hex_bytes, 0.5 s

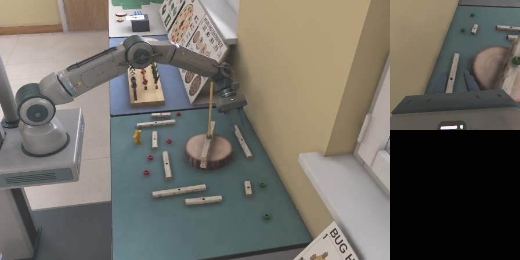R 186 836 1160, 31 70 -64, -90 -1 -44, 42. Camera 910, 1 59 81, 100 -2 0

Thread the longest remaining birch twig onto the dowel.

7867878F78667E67919DC
